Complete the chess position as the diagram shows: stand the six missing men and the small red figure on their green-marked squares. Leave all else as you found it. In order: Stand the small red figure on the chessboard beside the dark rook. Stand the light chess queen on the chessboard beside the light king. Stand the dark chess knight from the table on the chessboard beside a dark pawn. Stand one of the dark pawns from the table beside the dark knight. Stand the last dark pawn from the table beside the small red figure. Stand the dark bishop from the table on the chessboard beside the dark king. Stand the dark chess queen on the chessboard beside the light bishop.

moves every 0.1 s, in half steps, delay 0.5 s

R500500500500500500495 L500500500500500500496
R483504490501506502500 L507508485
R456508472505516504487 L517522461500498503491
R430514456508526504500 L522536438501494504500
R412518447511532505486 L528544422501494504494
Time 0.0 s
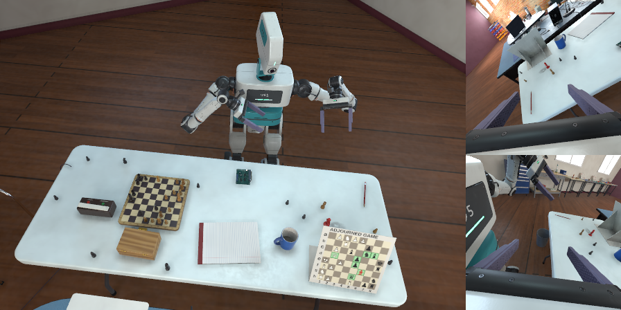C551 R553797556584552483484494402128e447819570 L647785531501558419414541529128e690804608

R402518444511534505500 L528546414499494506500
R402518444510534508493 L527546410499492506493
R403520448510534508500e465490559 L523542408499492506500
R405520452510536508500e474492553 L519540409497492507500e510462483
R406518453510534508492 L516538411499492508492e493498456
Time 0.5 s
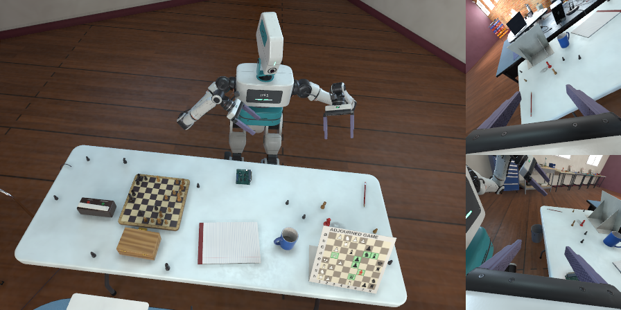C551 R541799549580555473470498405108e441818577 L651791521501559419412539527113e689807608

R409518457509534506500 L511534412499492508500e477534433
R406518461509534506492 L503532407499492508491e463544416
R403518463510534508500 L497530405502490510500e452542407
R401520464510536508493 L487528402508486511491
R400520465510536508500 L477524401512482514500
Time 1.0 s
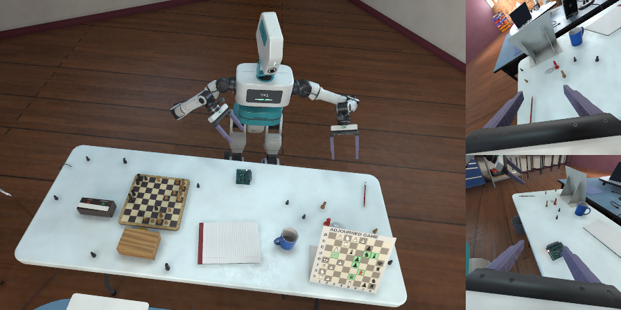C551 R514804535564562456440504420093e429816595 L657804496504559419408534521098e690801607

R399520468510536508492 L468518405514480517492
R401518470510536508500 L456510409515480518500
R401518474510536508493e492488510 L448504412514482517493
R401520477510536508500e495488506 L445500411512484514500
R404518482512534506492 L446502416511486512492
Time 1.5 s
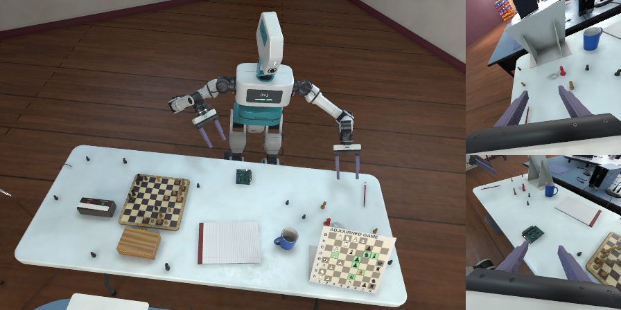C551 R488809524544570444418507444078e425813605 L657813470506564423404523512080e679811583

R414516485509530506500 L451506427511486512500
R423516488506528505493 L457508435510486510500e423428454
R422514489507528507500 L464528445506490508500e435444467
R414514489509532506496 L473558458503494505500e451474483
R421514492509530506500 L484572474
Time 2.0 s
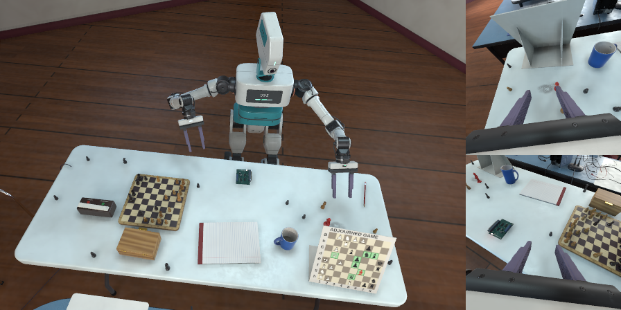C551 R460814517520578441403506475055e422809609 L644815446507575435400507499057e656804555

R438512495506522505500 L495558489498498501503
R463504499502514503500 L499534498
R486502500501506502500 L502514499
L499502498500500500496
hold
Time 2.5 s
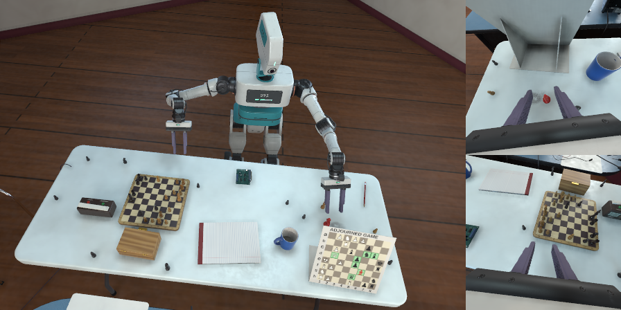C551 R437819513500584445400502504044e420804611 L634826431506581442400501490057e636789543

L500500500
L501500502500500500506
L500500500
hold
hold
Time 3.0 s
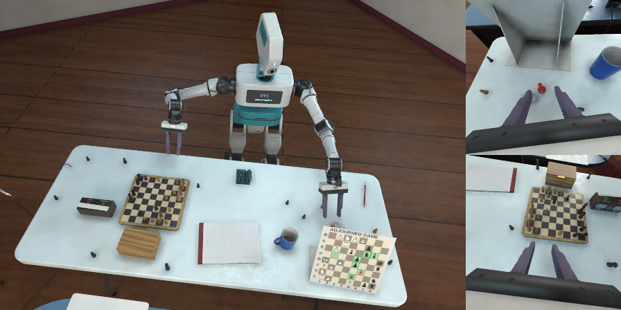C551 R430820513493585447401500512044e420801611 L634832430506581441401500490060e635793544

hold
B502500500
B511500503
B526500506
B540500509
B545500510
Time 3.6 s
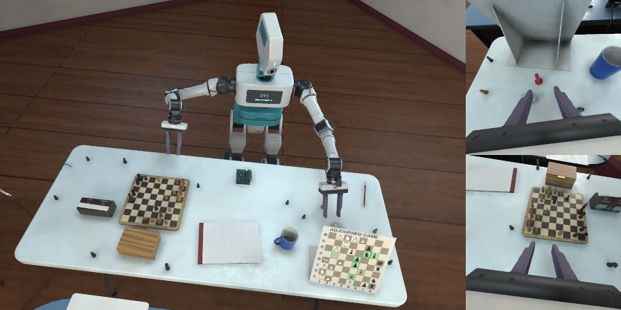C551 R430820513493585447401500512044e420801611 L634832430506581441401500490056e635793543

B540501509
B526501506
hold
hold
R500498503 L500514497498500501492 B500500500
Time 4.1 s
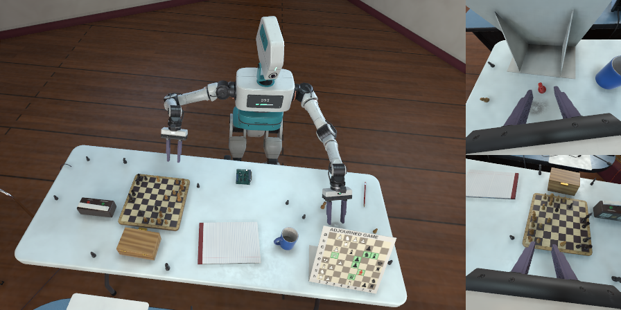C551 R433820498495585447400500510044e420801599 L638832419508581441401500488056e636793535

L503536490498500501488
L501544492
L500530500
L500522500
L502520499
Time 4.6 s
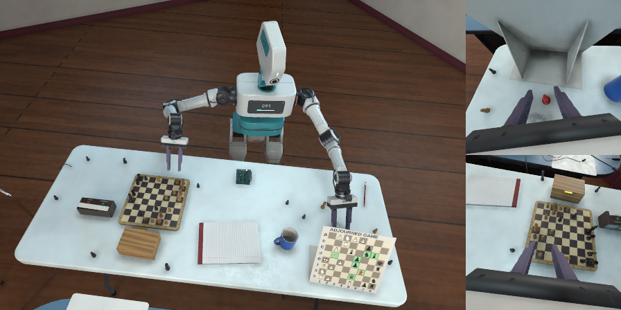C551 R435819487495585447400500509044e420801584 L641832411508580441401500486056e638793524

L500512500
hold
hold
L500500500500500500460
L500500500500500500460
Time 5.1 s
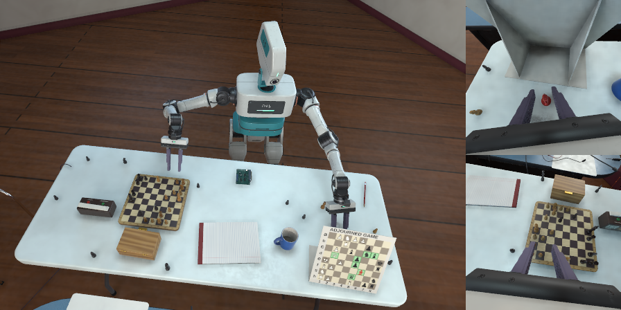C551 R435820486495585447400500508044e421801584 L641841410508580441401500486044e637796524

L500500500500500500460
hold
hold
L500498500500500500471
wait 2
L500496500
L500474500
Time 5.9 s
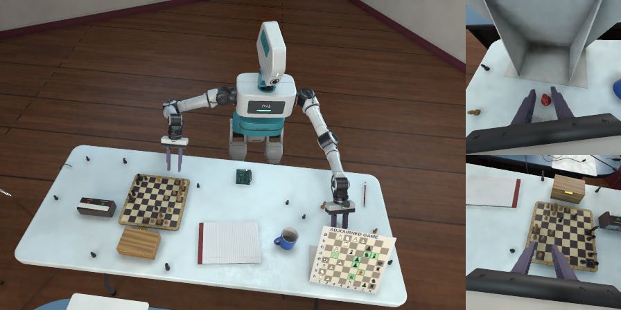C551 R435820486495585447400500508044e421801584 L641842410508580441401500486029e637797524

L500448503
L489428512
L476422522500502500500
L457440540502508499500
L441462559502512499500
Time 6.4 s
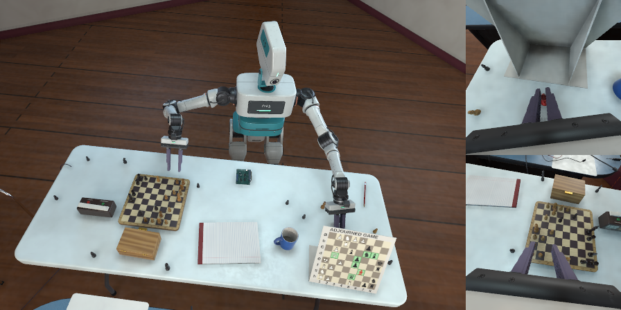C551 R435820486495585447400500508044e421801584 L641842410508580441401500486013e637796524

L435480568501512502500
L432486567501512502500e525536519
L431488568503512500500e515530514
L431488568503512500500e510522510
L432486567501512502500
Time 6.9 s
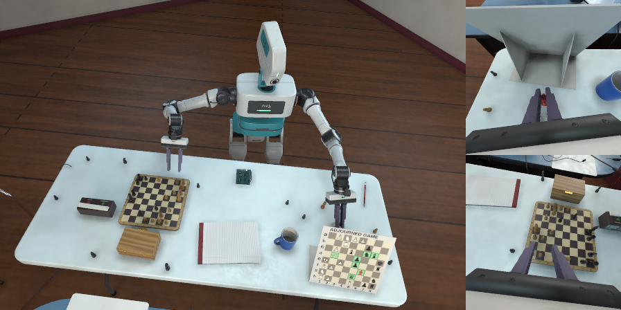C551 R435820486495585447400500508044e421801584 L636824415507580440401500489013e642794525

L436488562501510502500
L450492547503508500500
L464494532503506500500
L481498518
hold
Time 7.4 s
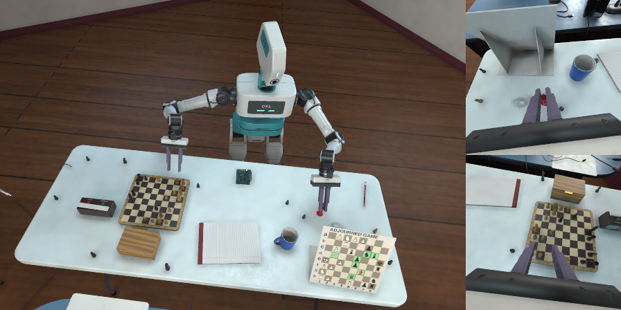C551 R435820486495585447400500508044e420801584 L618819433500580440400501500013e650803530

hold
L499500498
hold
hold
R500498500 L500496500
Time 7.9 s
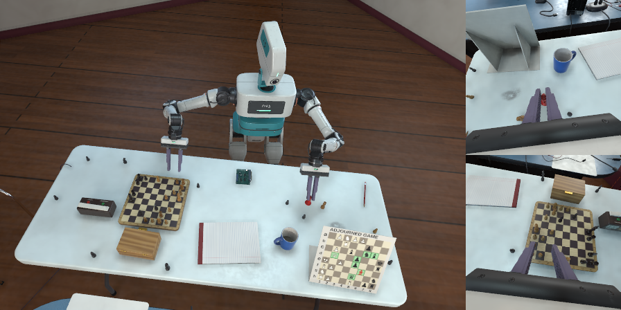C551 R435820486495585447400500508044e421801584 L606817445496580440400500506013e650805531

R500490500e500488500 L500488500e500492500
R500478500e500476500 L500478500e500480500
R500468500e500466500 L500470500e500468500
R500460500e499460498 L500460500e500462500
R500454500e499456498 L500454500e499458498
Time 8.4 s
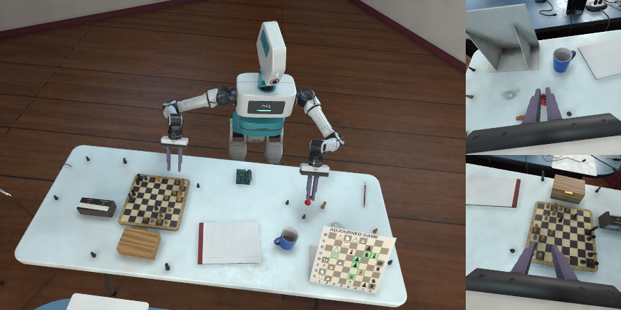C551 R435820486495585447400500508044e421801584 L606817445496580440400500506013e650805531

R500454500e499456498 L500454500e499458498
R500458500e499458498 L500460500e500460500
R500464500e500464500 L500466500e501464502
R500464500e500464500 L500464500e501464502
R500464500e500464500 L500464500e500464500
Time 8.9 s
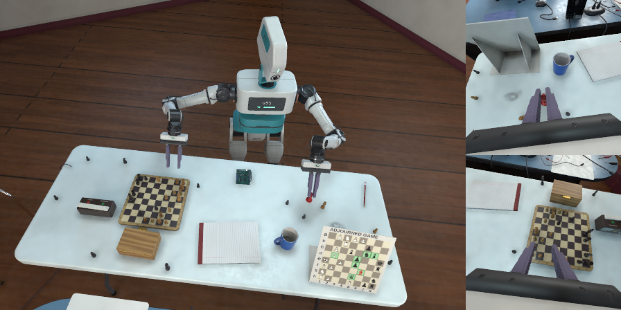C551 R435811486495585447400500508044e420794584 L606808445496580440400500506013e650798531

R500464500e500464500 L500464500e500466500
R500466500e500464500 L500464500e500466500
R500466500e500464500 L500464500e500466500
R500466500e500466500 L500466500e500466500
R500468500e502468499 L500470500e501468502
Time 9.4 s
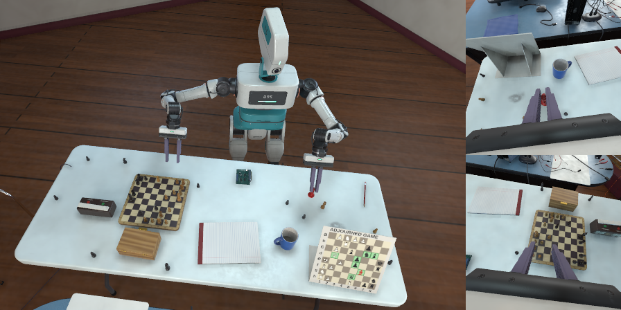C551 R435800486495585447400500508044e420783584 L606797445496580440400500506013e650787531

R500466500e502466499 L500466500e501464502
R500462500e500462500 L500462500e501462502
R500462500e500460500 L500460500e500462500
R500460500e500460500 L500460500e500462500
R500460500e502462499 L500462500e500462500
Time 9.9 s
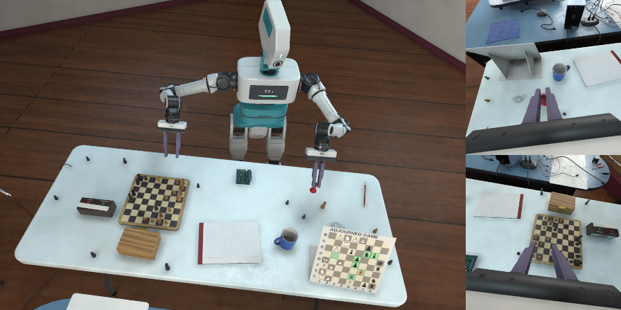C551 R435790486495585447400500508044e420773584 L606788445496580440400500506013e650777531

R500460500e502460499 L500460500e501460502
R500462500e500460500 L500460500e501460502
R500466500e500464500 L500466500e501464502
R500476500e503474500 L500476500e502472503
R500488500 L500488500
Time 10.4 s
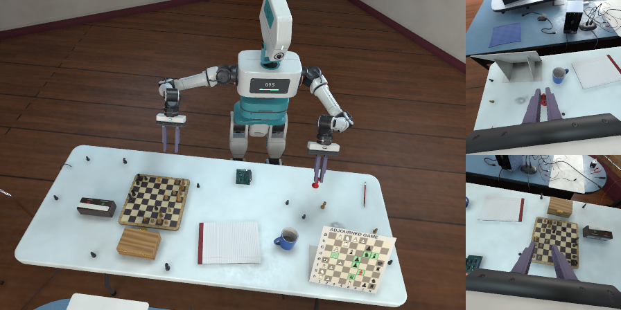C551 R435780486495585447400500508044e420762584 L606777445496580440400500506013e650767531

hold
hold
hold
hold
R500498500
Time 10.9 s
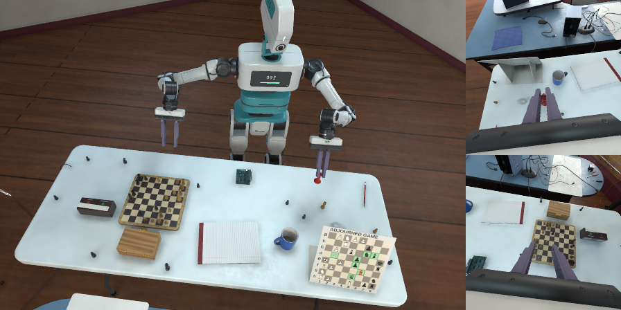C551 R435771486495585447400500508044e420753584 L606768445496580440400500506013e650757531

B500500502
B501500507
B502500514
B503500522
R502500499 L503500500 B504500530
R502500499 B505500537
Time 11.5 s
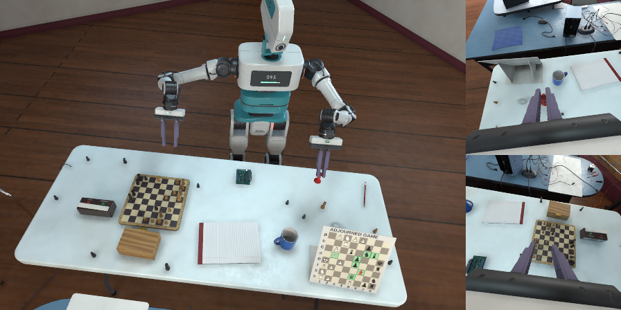C551 R435771486495585447400500508044e420752584 L606768445496580440400500506013e650757531

B506500543
R502500499 B506500549
B507501555
R502498499 L501500502 B508501561
L503500500 B508501566
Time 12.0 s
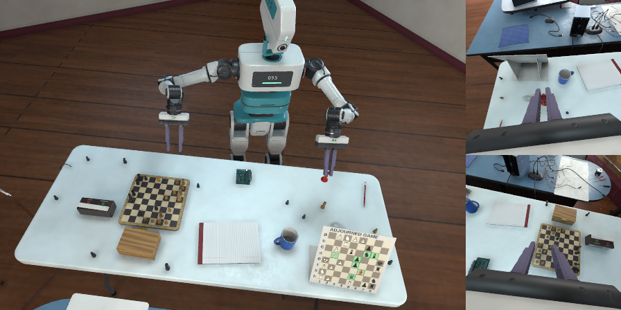C551 R443771477499585447400500502044e422752574 L617768447500580440400500500013e655757536

R502500499 L503500500 B509500570
B509500573
B510501576
B510501579
R503498500 B510501581
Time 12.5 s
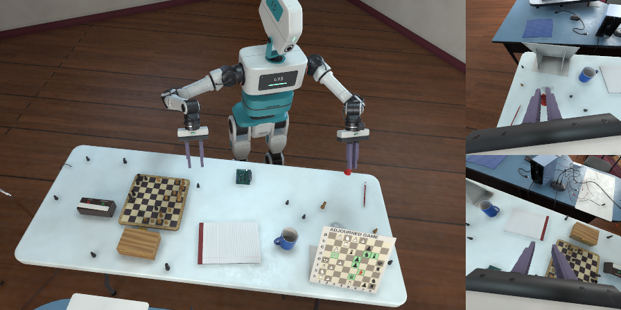C551 R472771454509585448402500482044e432752544 L648768459512580441402500480013e668757554

B510501582
B511501582
B511500581
B510500580
B510501578
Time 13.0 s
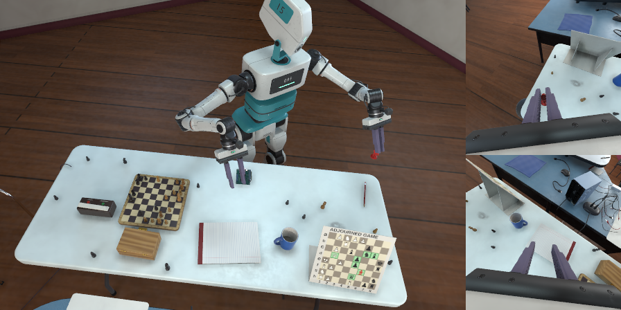C551 R521771431524585453411500455044e457752507 L688768486528580447412500453013e680757583

B510501576
B509501573
B508501569
B508500564
B508500559
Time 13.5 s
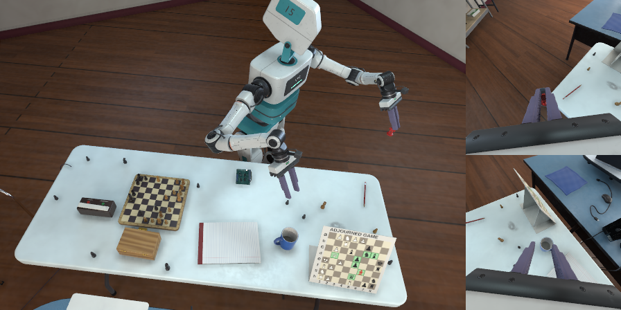C551 R579771423537585462429500429044e494751475 L720768528543580458431500428013e683757617

R499500498 B507500554
B506500548
L499500498 B505500541
B505501535
R499500498 B504501528
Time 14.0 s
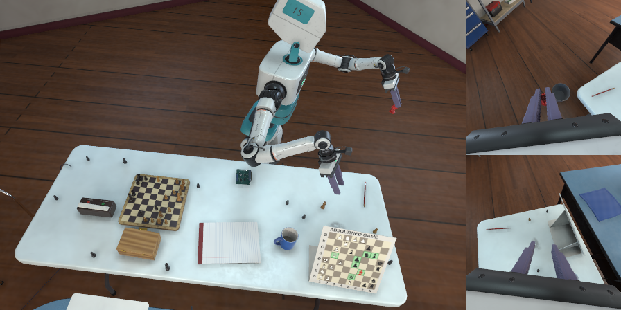C551 R629771432546585474451500413044e534751459 L737768571553580472453500412013e676757647

B503500520
L499498498 B501500512
R496500498 L499498496 B500500506
R497500500
hold
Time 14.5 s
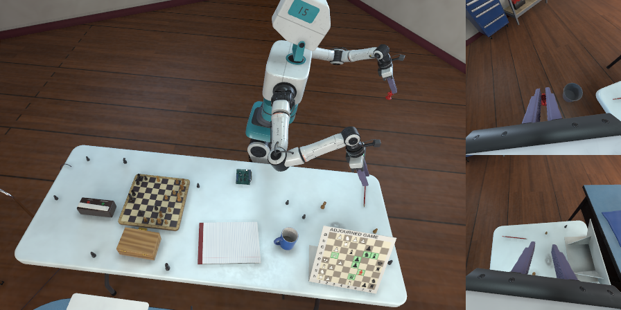C551 R659771444550585482467500406044e561752454 L741768600557580481469500405013e668757664

L500500500
hold
hold
R495502469501504502500
R490506434502510503500
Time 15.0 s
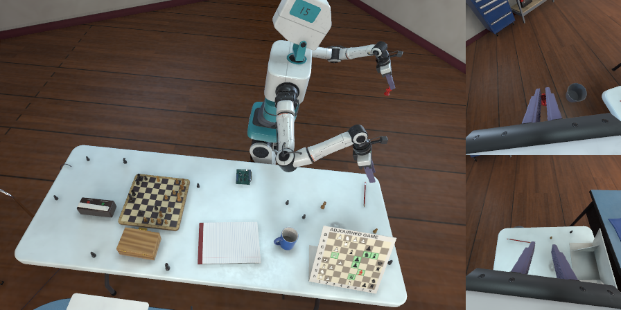C551 R666771448551585485471500404044e567752454 L741768607558580484473500404013e666757668

R486510410504514502500
R482510398505518504500
R477512394503520505500
R473510392503520505500e500482497
R469512393503520505500e509480496
R467512394503522505500e517482496
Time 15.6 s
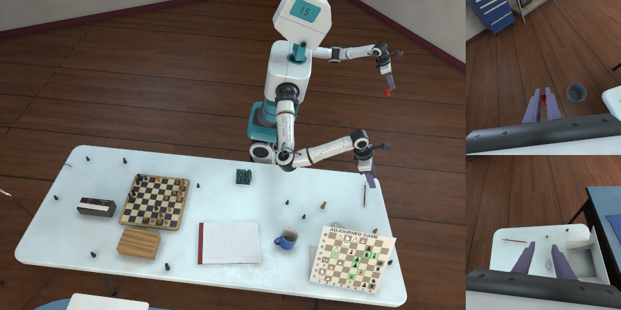C551 R665772439549586483467501406044e567752454 L741768607558580484473500404013e666757668

R461512396502524506500e525490497
R455512397502526506500e533498499
R446514401505526507500e537498501
R437516407506528508500
R430516415506530508500
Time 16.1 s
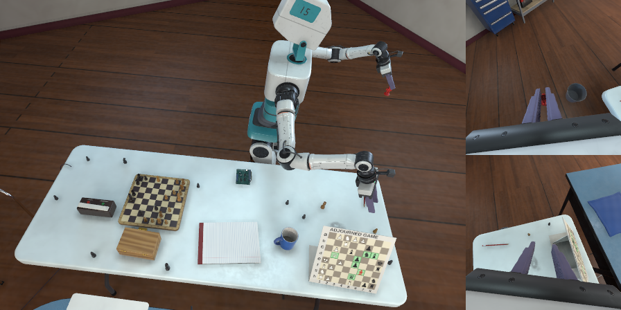C551 R657775410542589480450504413044e567747453 L741768607558580484473500404013e666756668

R422516423506530508500
R411516433504532509500
R404516443504532509500
R395516459504532509500
R391518474504532509500
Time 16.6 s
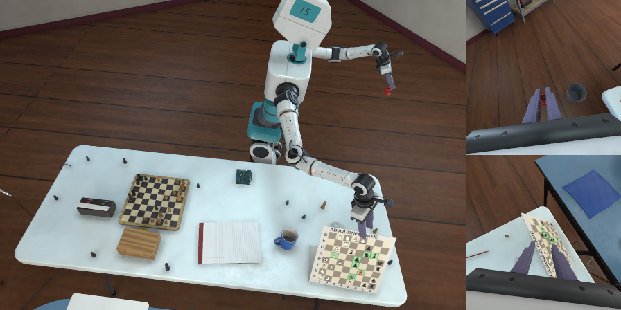C551 R642780383531592477430505428044e577746453 L741768607558580484473500404013e666756668

R389518488506530508500
R396514497507528507500
R417508504505522507500
R442506509502514503500e432470504
R470502506501506502500
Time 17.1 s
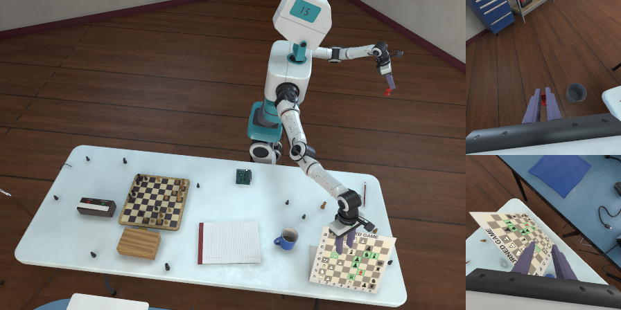C551 R617785369517596476412503452044e581739453 L741768607557580484473500404013e666757668

R491500504
hold
R498502501
hold
hold
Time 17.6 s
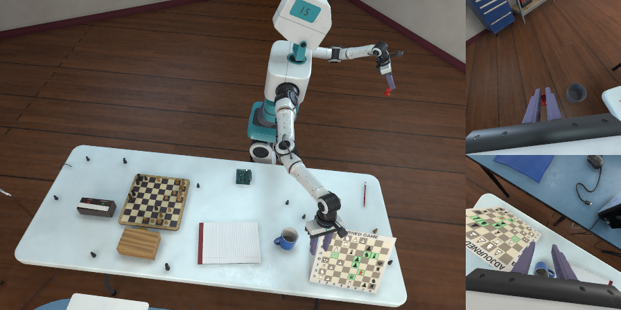C551 R594788368507597477404500471044e564736453 L741768607557580484473500404013e666757668

R507472510497496500500
R516448523494494499500
R521458544493492497500
R527486559495492496500e438428526
R527500566498494497500e447440530
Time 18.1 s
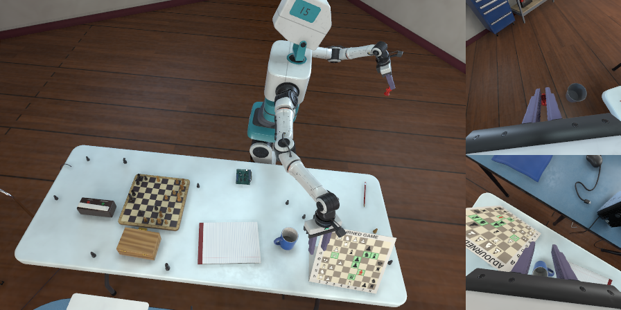C551 R594788369507597478404500471044e562734453 L741768607558580484473500404013e666757668

R535502578498492497500
R543500592495490496500
R546500600494490495500
R546500600494490495500
R547502599495490496500
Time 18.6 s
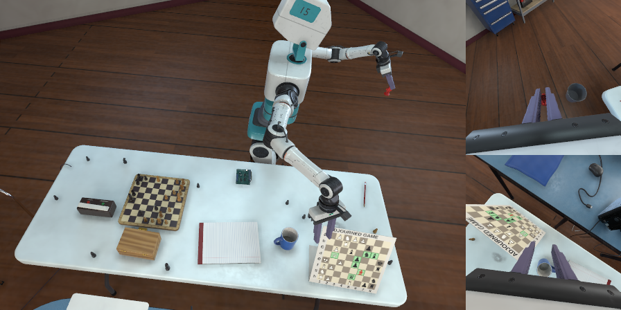C551 R599780379510596473406500465044e550719457 L741768607558580484473500404013e666757668

R549500598495490496500
R550500599495490496500e488490511
R548500600495488496500
R549500598494488495500
R548502596494490495500
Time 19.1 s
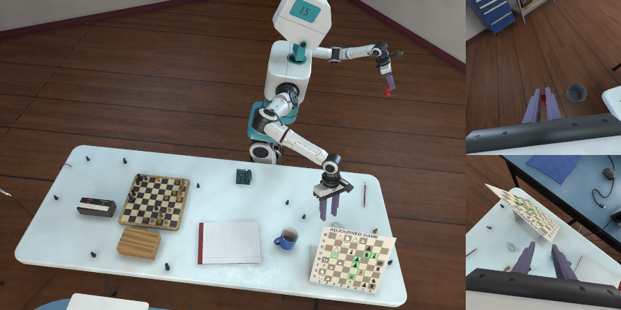C551 R611781405515594468410500457044e538707466 L741768607558580484473500404013e666757668

R545514595495490496500
R544530591493488497500
R539554580495490496500
R530576564498494497500
R520594542
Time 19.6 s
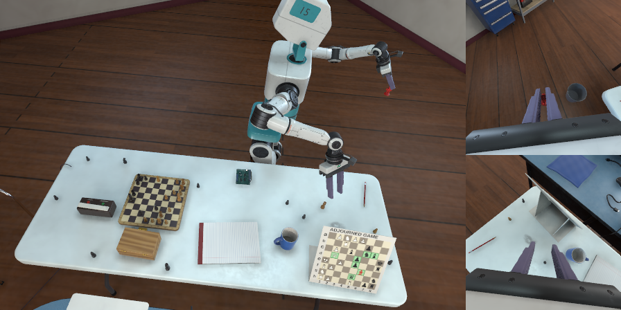C551 R624781432522591464414500449044e536703469 L741768607558580484473500404013e666757668

R512604524
R504608509
R501608502
R500606500
R500602500
